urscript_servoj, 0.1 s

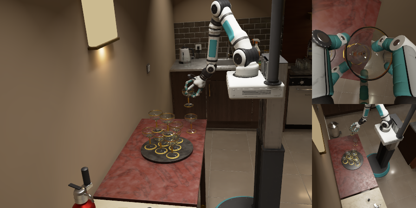R joints 53 33 137 -46 -33 117, 416 -306 276, 62 -17 -77, -47 -87 -19, 78, tips 0 -53 147, 34 -11 144, 30 44 147, -21 29 144, -34 -11 144. Torso joints 981. Camera 247 1717 954, 20 -92 -35, -98 -18 -8
servoj([0.9205, 0.5814, 2.3964, -0.8050, -0.5750, 2.0506])
rq_move(129)
set_thumb([0.000, -0.053, 0.147])
set_index([0.034, -0.011, 0.144])
set_middle([0.030, 0.044, 0.147])
set_ring([-0.021, 0.029, 0.144])
set_little([-0.034, -0.011, 0.144])
set_torso([0.981])

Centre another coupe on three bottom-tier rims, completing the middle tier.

servoj([0.8640, 0.5353, 2.4360, -0.9425, -0.5957, 2.0878])
rq_move(156)
set_thumb([0.000, -0.039, 0.144])
set_index([0.031, -0.010, 0.143])
set_middle([0.022, 0.025, 0.143])
set_ring([-0.019, 0.026, 0.143])
set_little([-0.031, -0.010, 0.143])
